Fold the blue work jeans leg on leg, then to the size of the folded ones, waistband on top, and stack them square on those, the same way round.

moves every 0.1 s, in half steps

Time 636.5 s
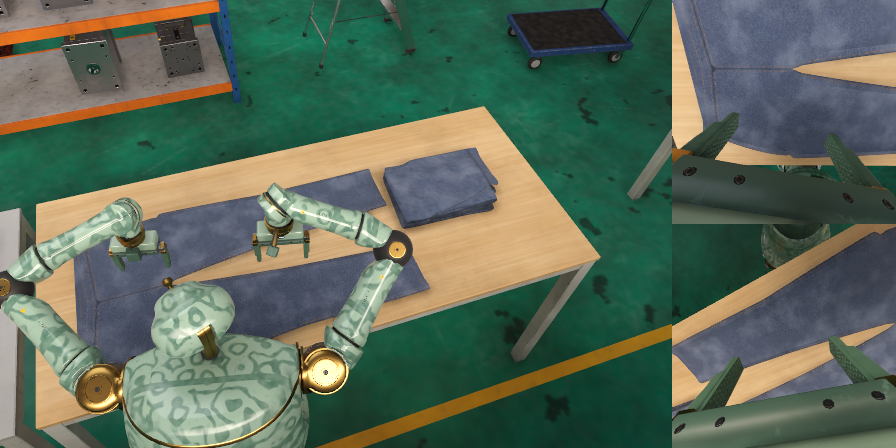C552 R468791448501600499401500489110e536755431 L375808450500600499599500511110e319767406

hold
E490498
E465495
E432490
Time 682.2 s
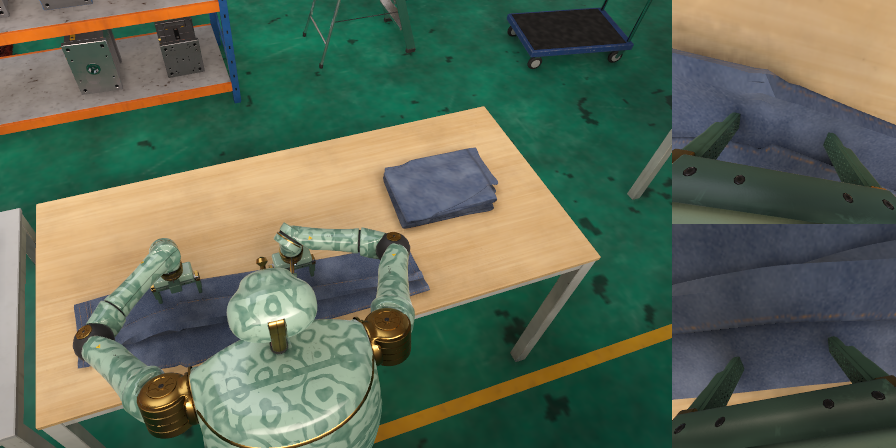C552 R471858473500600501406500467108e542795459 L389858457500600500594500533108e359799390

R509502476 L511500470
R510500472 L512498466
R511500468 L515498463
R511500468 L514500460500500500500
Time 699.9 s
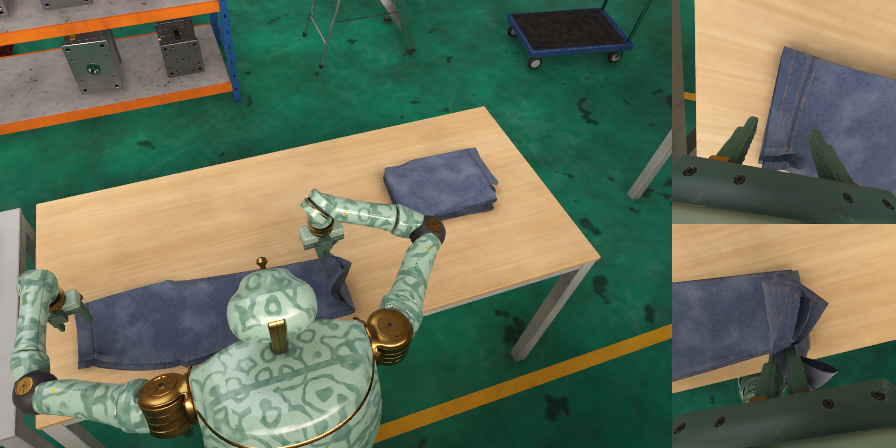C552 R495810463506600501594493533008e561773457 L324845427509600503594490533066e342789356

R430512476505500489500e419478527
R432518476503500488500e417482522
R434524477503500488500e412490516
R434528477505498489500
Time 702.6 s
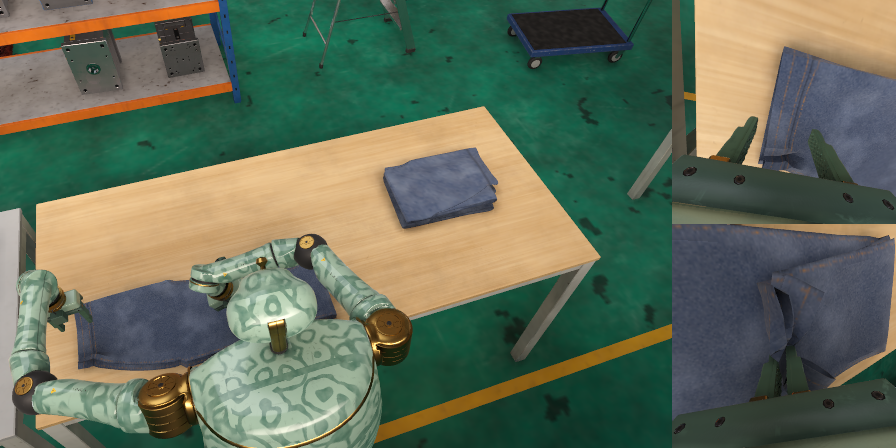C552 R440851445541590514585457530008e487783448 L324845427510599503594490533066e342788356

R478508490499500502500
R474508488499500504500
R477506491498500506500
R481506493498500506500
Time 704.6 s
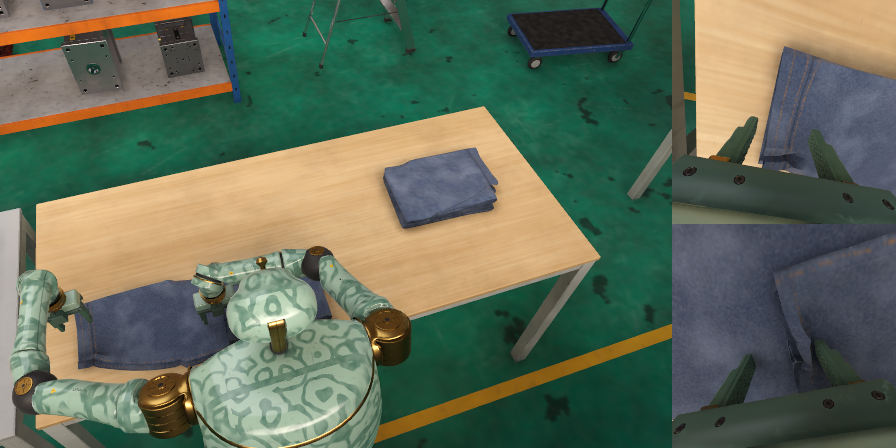C552 R419856437500600499594500533076e491796447 L324845427509600503594490533066e342788356

R472500488
R472500488
R472498490
R474500490
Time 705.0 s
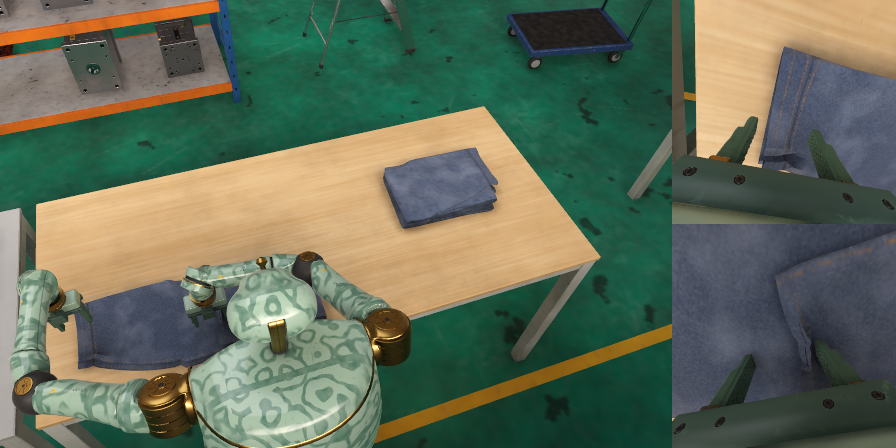C552 R413856435500600500594500533076e485796443 L324845427509600503594490533066e342789356

R476498491
R477484491498500506500
R479468492497500510500
R491462495497500510500
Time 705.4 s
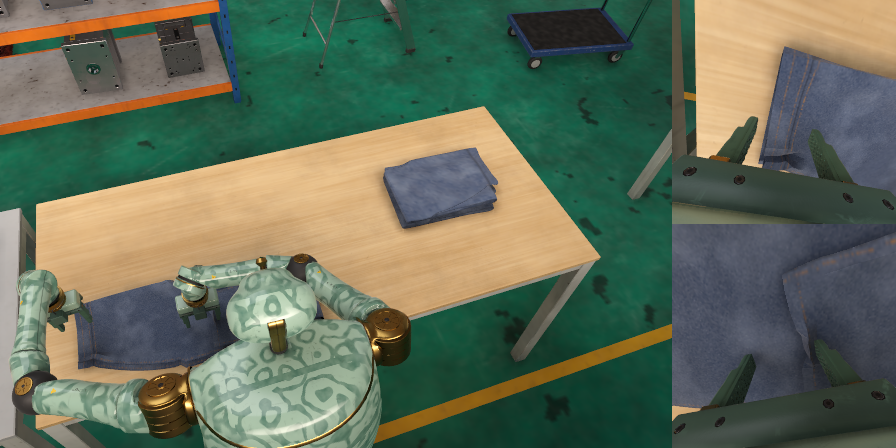C552 R407853433497600498594504533076e482795441 L324845427510599503594490533066e342789356

R502460501498500508500
R515460506
R522458510499500504500
R531456515498500506500
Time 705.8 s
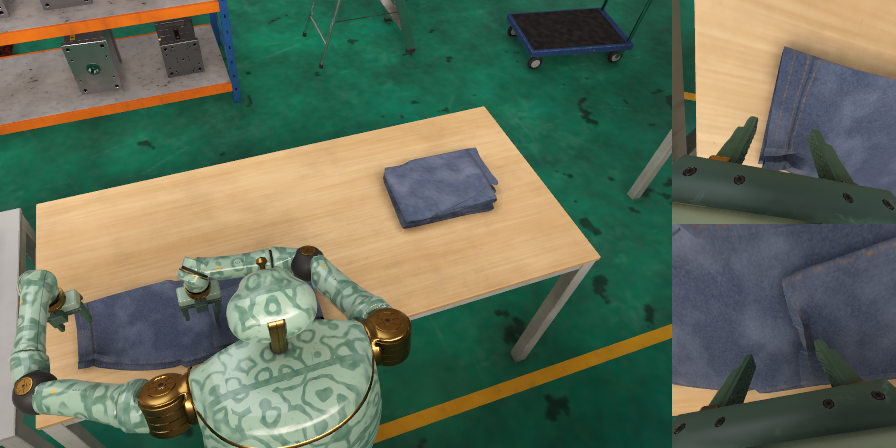C552 R410844434492600497594508533076e486791446 L324845427510599503594490533066e342789356

R539460515
R526474510
hold
hold
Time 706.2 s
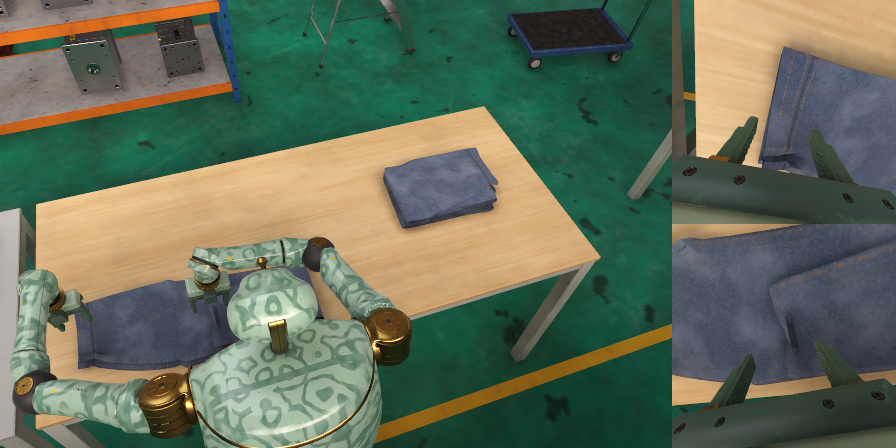C552 R415839436490599497594510533076e492789450 L324845427510599503594490533066e342789356

R500500500
hold
hold
R519494506499500504500 L501500498
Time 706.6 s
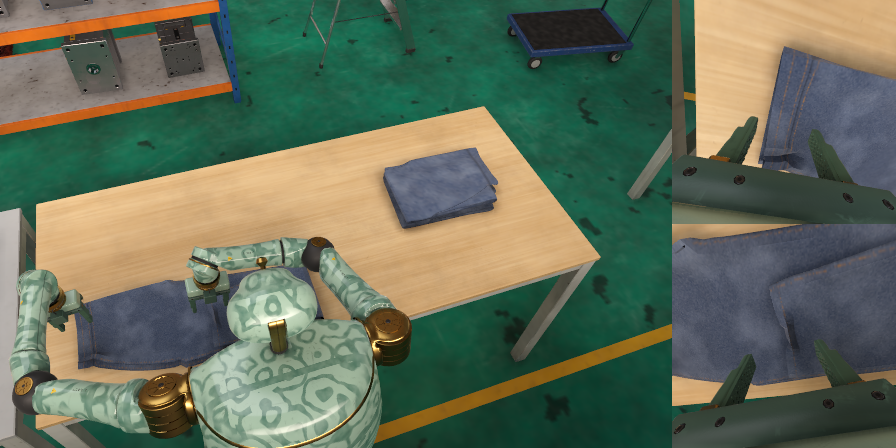C552 R415839437491600497594510533076e491789450 L324845427510599503594490533066e342789356

R540490514 L502502499
R560486523496500505500 L506504500
R571482527496500507503e582512532 L505506497
R579482531498500508500e591514530 L503508497
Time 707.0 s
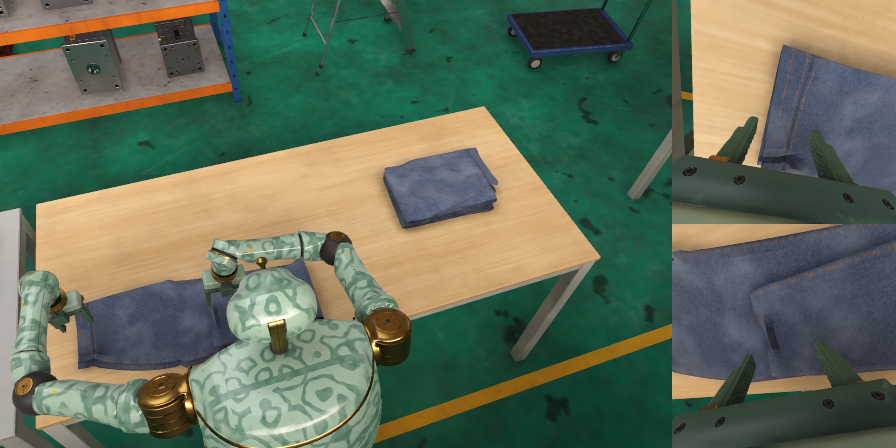C552 R424836440487599495593514533076e505791456 L324846426510599503594490533066e342789355

R584482533498500508500 L505508497
R586482533495500509500 L505508497
R584484533495500509500 L503508497
R586486533496500507500 L503508497
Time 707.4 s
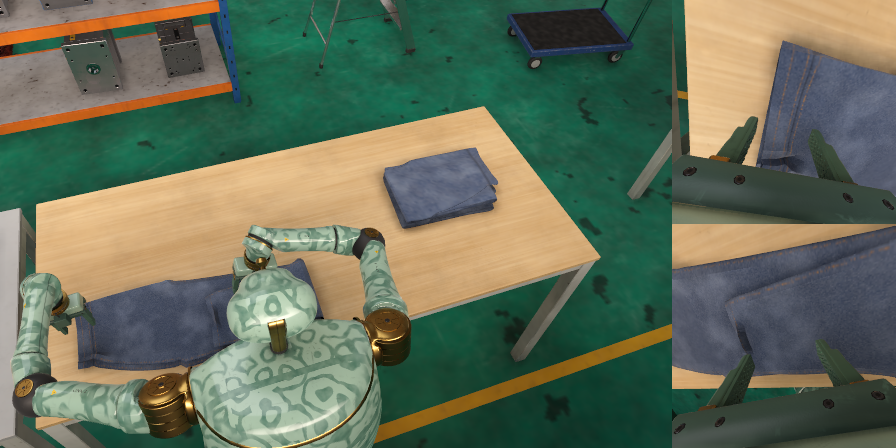C552 R445832449479597493592523532079e528792461 L325849426510600503594490533066e342790355

R586488533496500507500 L504508499500500500503
R584492533498500508500 L504508499
R586494533498500508503 L504508499
R586494533495500509500 L502508499
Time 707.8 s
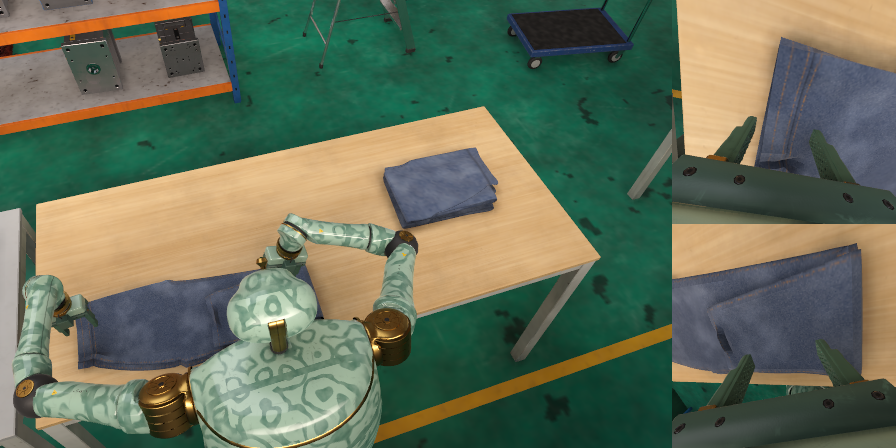C552 R464830456472596491590529532082e550793459 L326851426510599503594490533069e342790354

R586496533495500511500 L502510499
R588498534494498513500 L504510499
R588498536496500513500 L504508499
R588498536497500512500 L502508499
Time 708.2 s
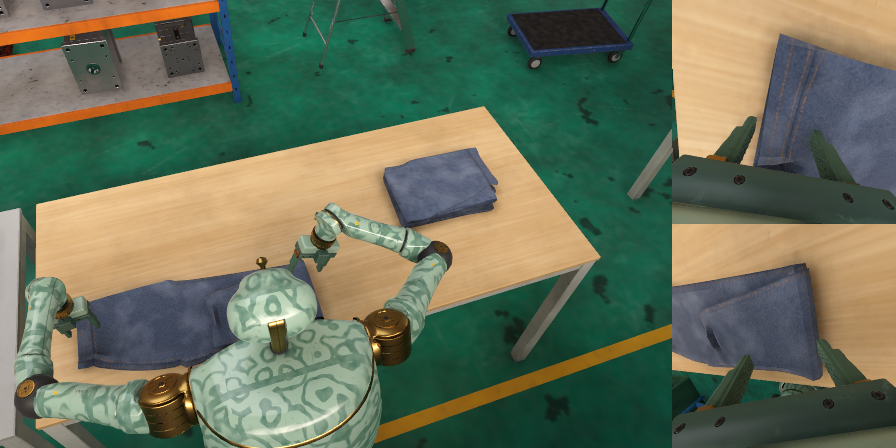C552 R483829464463592487587539530082e571793450 L326853426510599503594490533069e342791354

R588498534495500511503 L502510499
R584496533494500513500 L502510499
R579496531496500513500 L502510499
R573498529496500513500 L501510498
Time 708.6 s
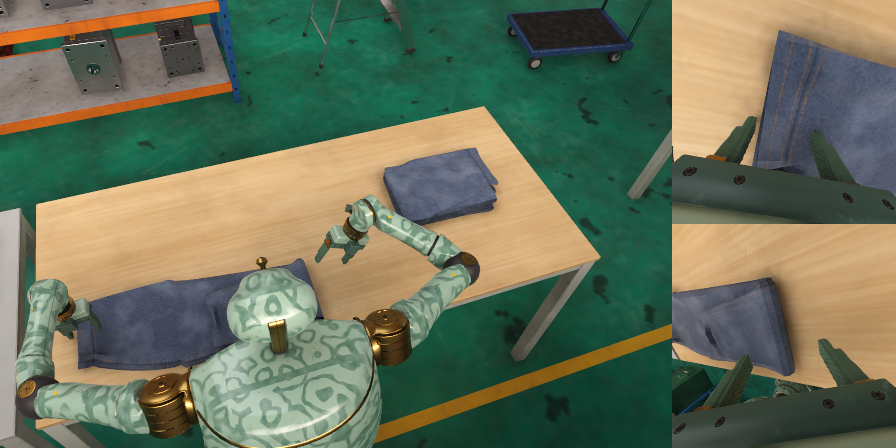C552 R501829472454587484582549529085e586789439 L327855426510599503594490533069e342792354

R567498528494500513500 L501510498
R562500524495500511500 L500508500
R558502523497500512500 L500508500
R552504521496500513500 L500510500
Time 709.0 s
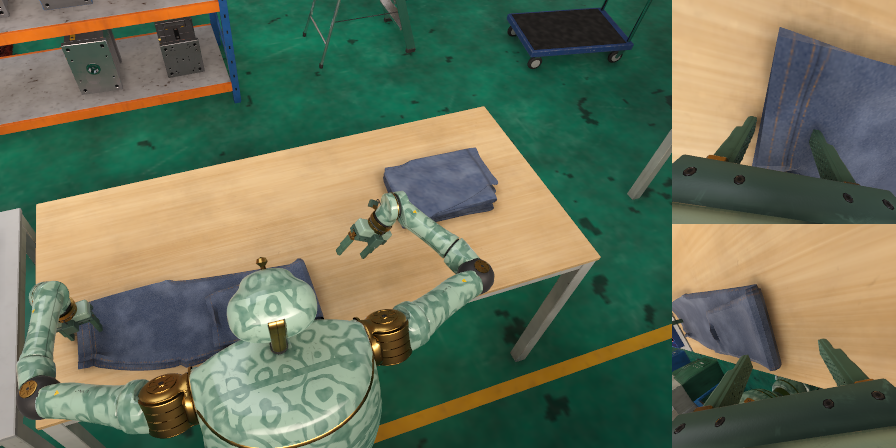C552 R514829477447582481578557527085e592787433 L327857426510599503594490533069e342793355

R546504520497500512500 L500508500
R535504514497500510500 L501506498
R524502509496500507500 L501506498
R513502504
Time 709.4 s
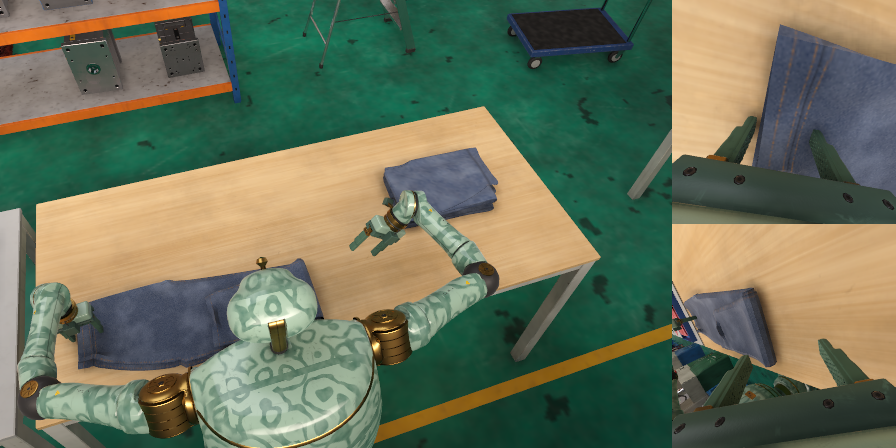C552 R523830481439577479572564525085e594786431 L327859425510599503594490533069e342794355

R504500501500500500500
hold
hold
hold
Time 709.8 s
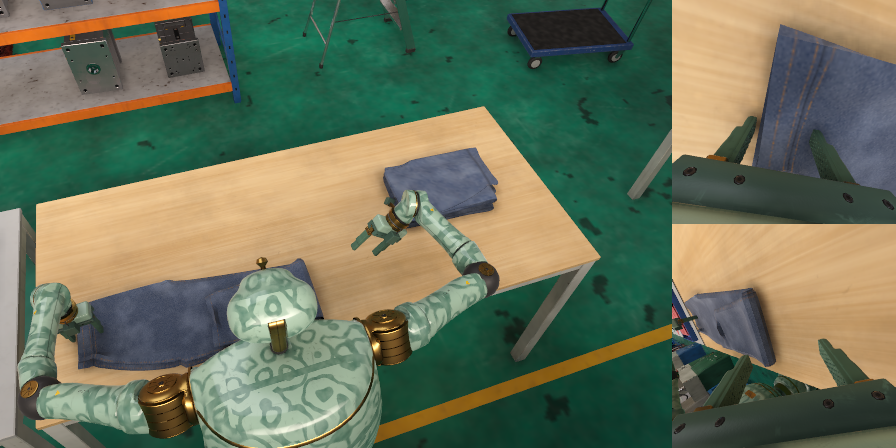C552 R524830481439576478572565525085e594786431 L327859425510599503594490533069e343794355

L504502501499500502494
L506502502499500502487
L508502502
L506502502501500498493
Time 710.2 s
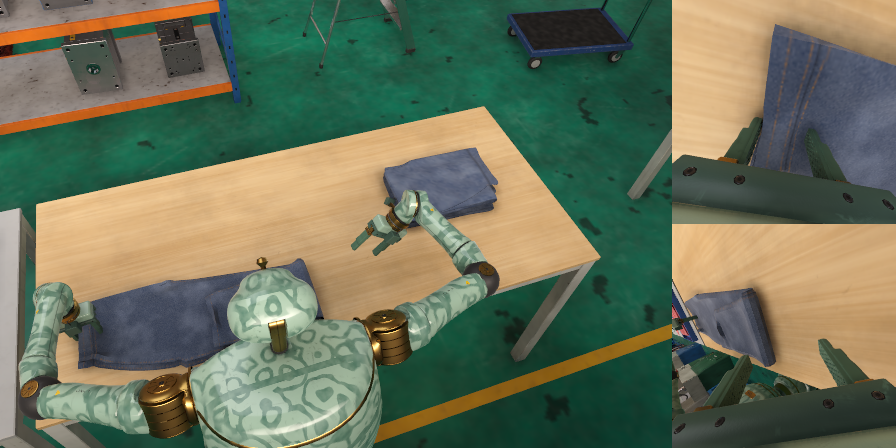C552 R524830481439576478572565525085e594786431 L328860426509600503594491533049e343794355

L508502502
L508502502501500496494
L508502502
L506504502501502496494
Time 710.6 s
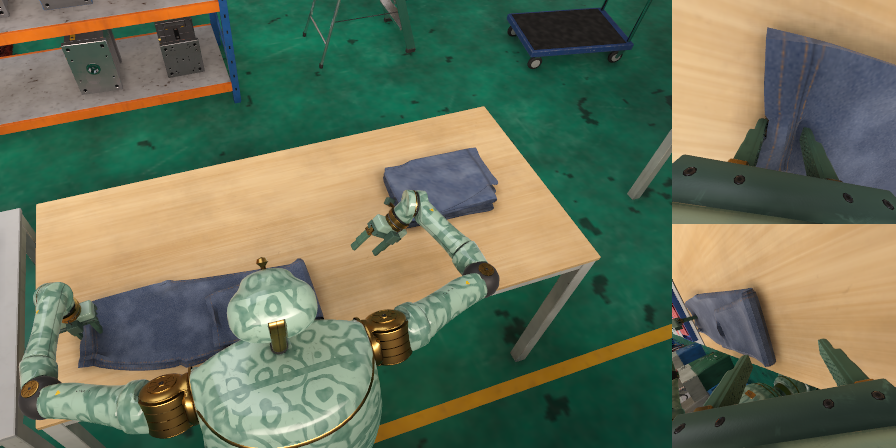C552 R524830481439576478572565525085e594786431 L330860427511599504594488533038e343794355

L508502502503502497500
L508502502503500497493
L508502500502500494500
L506502500502500492494
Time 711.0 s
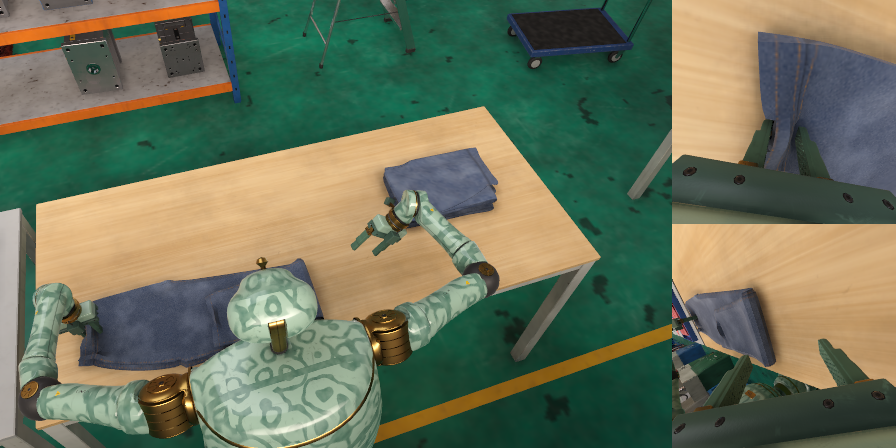C552 R524830481439576478572565525085e594786431 L331859427514599505593485533031e343794355

L506504502503500490500
L508504502503500490493
L510504503503500490500
L510504503502500492493
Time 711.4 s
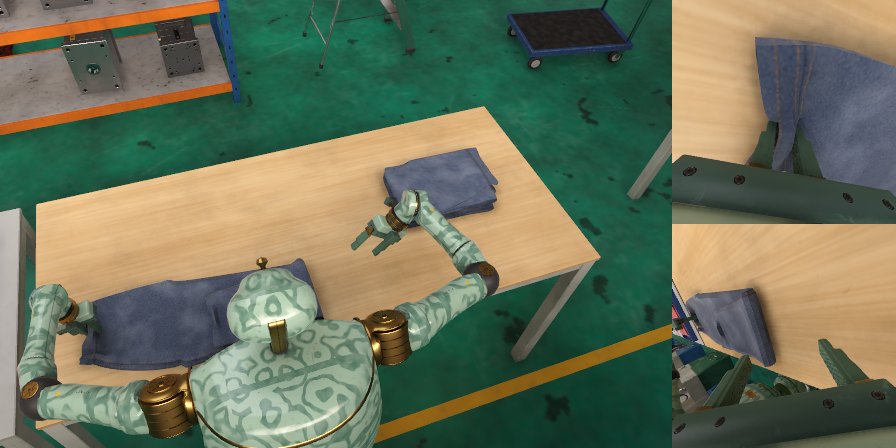C552 R524830481439576478572565525085e594786431 L332859427521597508592478532020e343795355

L510504503502500494500
L508504500501500498493
L506502500500500500493
L506504502500500500494
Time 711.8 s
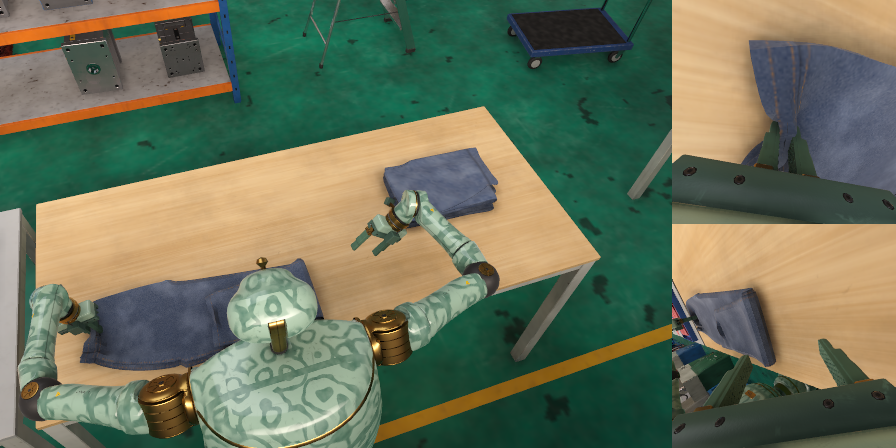C552 R524830481439576478572565525085e594786431 L333859428523597508591476532011e343795354

L504504501500500500494
L504504501500500500494
L502504499
hold
hold
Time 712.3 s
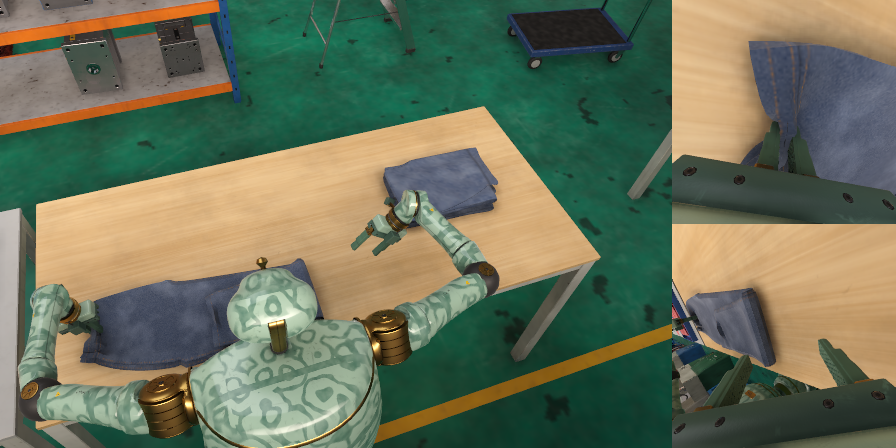C552 R524830481439576478572565525085e594786431 L334859428523597509591476532011e343795354

L504490501
L506478502
L508468502
L512460503
